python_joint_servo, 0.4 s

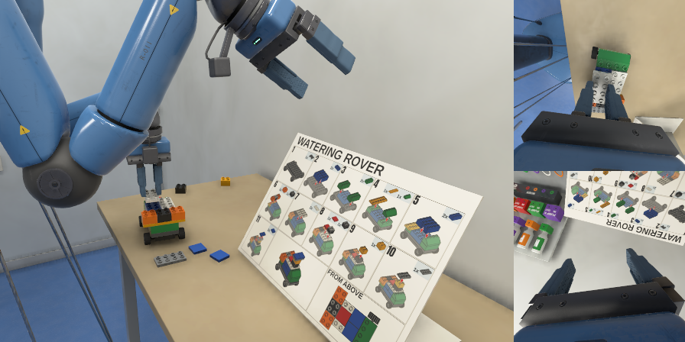R joints 4 12 141 0 -98 -32, 551 -249 410, 81 -6 -58, -25 86 -44, 94. L joints -27 -15 125 0 -110 -57, 306 100 116, 0 0 -100, 99 10 0, 25. Torso joints 741. Base. Camera 293 -762 449, 29 90 -32, 95 -30 3
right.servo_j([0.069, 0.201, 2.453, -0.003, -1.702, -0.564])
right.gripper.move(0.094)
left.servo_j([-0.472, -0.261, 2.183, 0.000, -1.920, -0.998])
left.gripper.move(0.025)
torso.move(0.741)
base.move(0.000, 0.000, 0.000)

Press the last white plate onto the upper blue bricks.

right.servo_j([0.070, 0.201, 2.453, -0.002, -1.702, -0.564])
left.servo_j([-0.485, -0.255, 2.156, -0.002, -1.900, -0.980])
left.gripper.move(0.000)
